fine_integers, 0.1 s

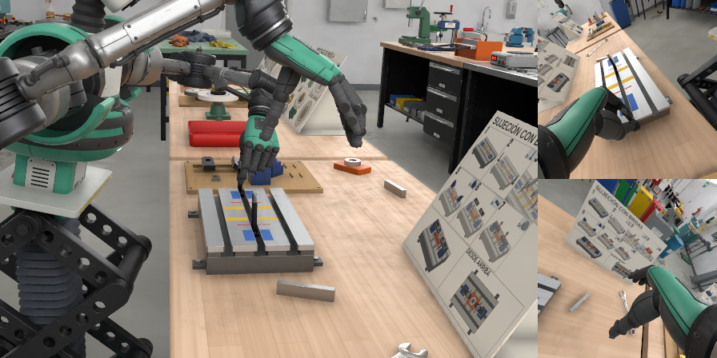R 468 -400 258, 0 1 -100, 100 0 0, 96, tips 15 -12 123, 21 106 124, 4 106 125, -13 107 122, -28 104 102. L 363 70 61, -25 -6 -97, -17 98 -1, 0, tips 15 -37 124, 16 -57 125, 6 -45 63, -10 -43 56, -22 -41 51. Base. Camera 403 -1261 437, 1 96 -27, 100 0 4
46756,-40034,25796,-22127,-22205,-43,9600,1496,-1203,12307,2111,10564,12424,395,10632,12533,-1254,10667,12163,-2815,10435,10223,36279,7020,6052,2485,-28709,489,0,1542,-3742,12417,1643,-5728,12532,645,-4459,6269,-1002,-4290,5583,-2177,-4140,5081,0,0,0

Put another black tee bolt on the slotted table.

46736,-40043,25803,-22127,-22206,-47,9600,1492,-1200,12307,2113,10562,12425,393,10631,12533,-1256,10666,12164,-2816,10434,10224,36370,6373,6118,2483,-28708,497,0,1688,-4912,12067,1805,-4627,12129,643,-4457,6255,-1015,-4317,5565,-2136,-4140,5078,-1,-1,0
